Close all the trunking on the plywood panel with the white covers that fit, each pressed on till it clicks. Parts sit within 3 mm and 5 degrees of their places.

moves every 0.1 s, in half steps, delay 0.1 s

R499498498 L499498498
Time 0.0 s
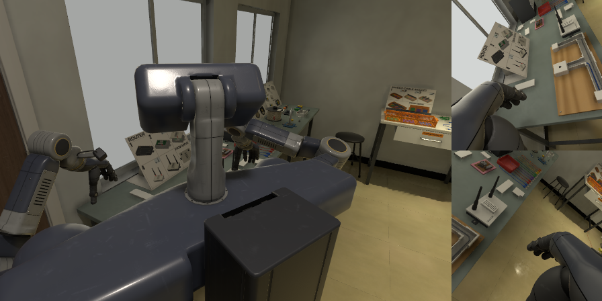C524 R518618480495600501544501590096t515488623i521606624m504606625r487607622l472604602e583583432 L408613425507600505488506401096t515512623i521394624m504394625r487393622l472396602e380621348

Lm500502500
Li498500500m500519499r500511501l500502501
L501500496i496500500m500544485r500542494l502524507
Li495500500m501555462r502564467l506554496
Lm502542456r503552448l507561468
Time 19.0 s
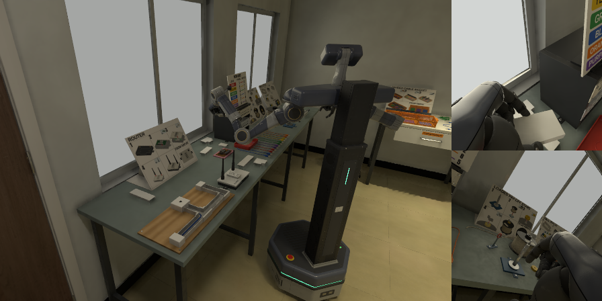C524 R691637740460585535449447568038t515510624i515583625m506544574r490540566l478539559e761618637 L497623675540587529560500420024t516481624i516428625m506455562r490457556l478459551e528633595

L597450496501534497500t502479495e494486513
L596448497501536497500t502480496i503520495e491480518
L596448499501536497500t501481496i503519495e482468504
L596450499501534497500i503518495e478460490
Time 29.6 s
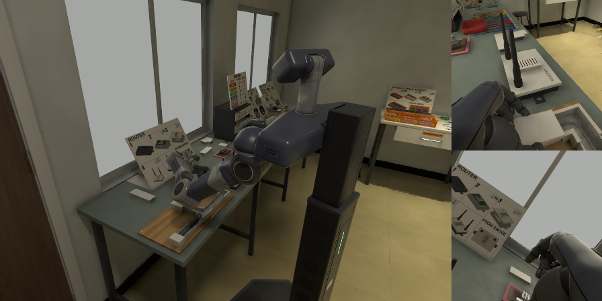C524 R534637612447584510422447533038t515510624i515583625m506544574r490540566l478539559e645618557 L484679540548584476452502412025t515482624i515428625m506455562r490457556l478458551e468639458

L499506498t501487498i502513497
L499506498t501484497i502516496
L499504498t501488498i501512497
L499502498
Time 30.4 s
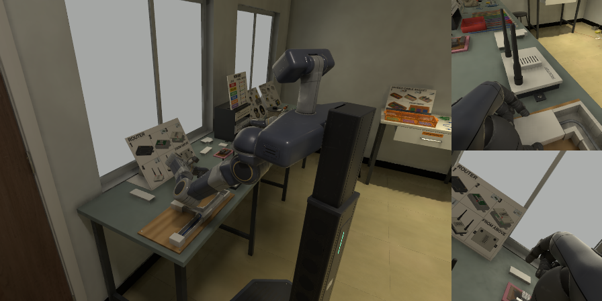C524 R534637612447584510422447533038t515510624i515583625m506544574r490540566l478539559e645618557 L484681541550583475452503412025t515482625i515428625m506455562r490457556l478458551e468639459

L499500498i502514497
L499502498
L501504497t500493499i501507499
Lt500499500i499500500
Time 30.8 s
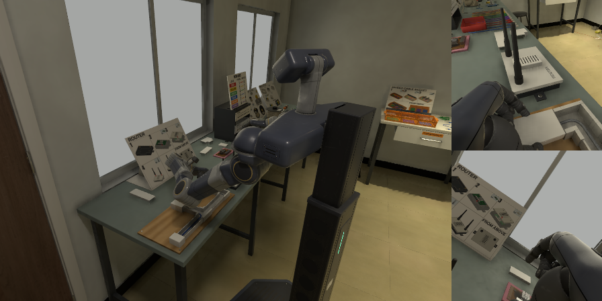C524 R534637612447584510422447533038t515510624i515583625m506544574r490540566l478539559e645618557 L484682541550583475452503412025t515482625i515428625m506455562r490457556l478458551e468639459

Lt500502500i500498500
Lt500503500i500497500
Lt500504500i500497500
Lt500504500i500495500m500501503r500501502l500500501
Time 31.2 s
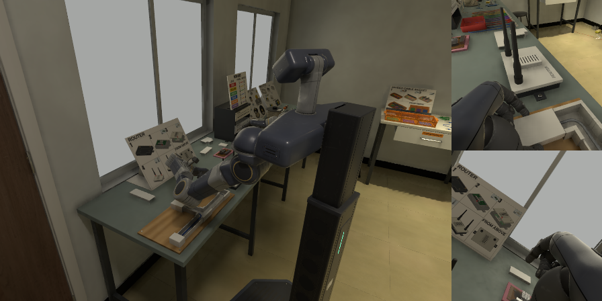C524 R534637612447584510422447533038t515510624i515583625m506544574r490540566l478539559e645618557 L484682541550583475452503412029t515485625i515425625m506455562r490457556l478458551e469639459

Lt500501500m500501506r500504504l500500503
Lm500500507r500501505l501501503
L498484492496500501500m500500506r500501503l501502505
L493460485493500504500t500499500m500500506r500499504l501501503e480480496
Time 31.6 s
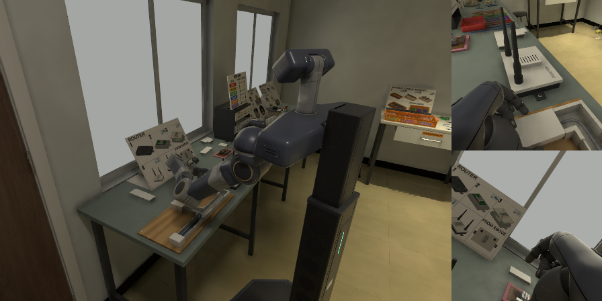C524 R534637612447584510422447533038t515510624i515583625m506544574r490540566l478539559e645618557 L484682541550583475452502412033t515486625i514421625m506456569r490459560l478459554e469639459

L488462475489500506500l500500503
L481490462485500507500r500499503l500500502
L483514466487502506500r500500502
L490520482
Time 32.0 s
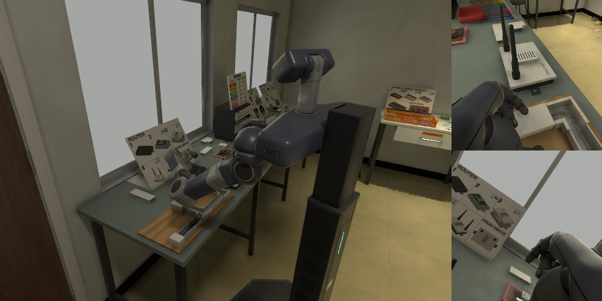C524 R534637612447584510422447533038t515510624i515583625m506544574r490540566l478539559e645618557 L480677535546583467452492413032t515486625i514421625m506456573r490458564l478460558e465636457

L498522494498500501500r500501501l501500501
L501526496r500501501
L502532493
L502532493r500501501l500501501
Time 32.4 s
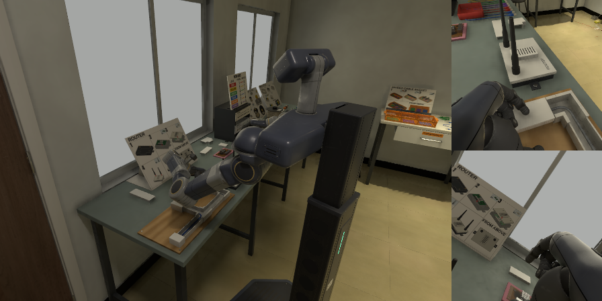C524 R534637612447584511422447533038t515510624i515583625m506544574r490540566l478539559e645618557 L480679534546583468452493413031t515486625i517423625m506456574r490459565l479460559e465636457

L501534491m500500501r500500501
Li497496501
hold
Li496494502
hold
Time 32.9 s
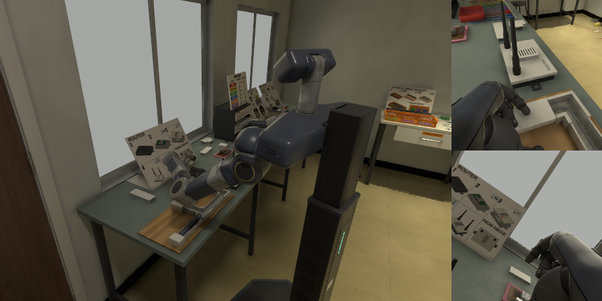C524 R534637612447584510422447533038t515510624i515583625m506544574r490540566l478539559e645619557 L479680535547583469452495412031t515486625i518424625m506456574r490460566l479461560e466637457

L501518489t500504500i495488501
L498496488i494486500
L478474490494500506500i494486499
L441456494499500509500i495489499
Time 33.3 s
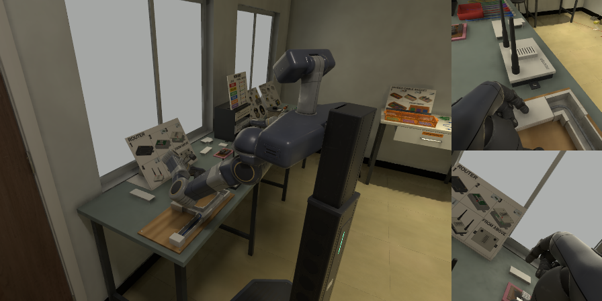C524 R534637612448584510422447533038t515510624i515583625m506544574r490540566l478539559e645619557 L478678533546583467452492413039t515489625i514415626m506456574r490460566l479461560e465637456

L424454491505500515500i501501500
L427470490512500525500i503506500e474468485
L434482490519502532500i503507500
L438488488519502534500
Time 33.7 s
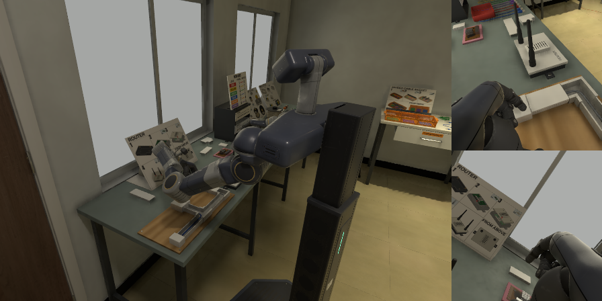C524 R534637612447584510422447533038t515510624i515583625m506544574r490540566l478539559e645618557 L462671532533590473453491412040t515490625i514414625m506456574r490460566l479461560e460630455

L440492490519500532500
L441494492520500531500
L441496492520502531500
L440496490519502532500
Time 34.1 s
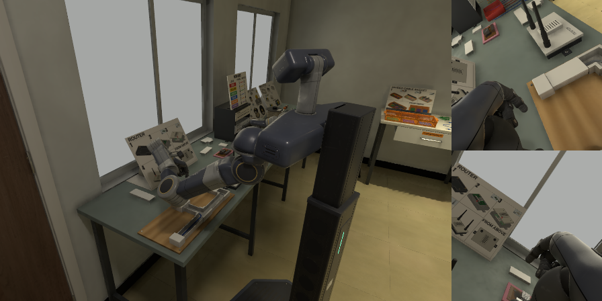C524 R534637612447584510422447533038t515510624i515583625m506544574r490540566l478539559e645618557 L448669531510599487455493411039t515490625i515416625m506456574r490460566l479461560e458629447

L440496490519502532500
L440496490520502531500e497504465
L440498490520502531500
L440498490520504531500
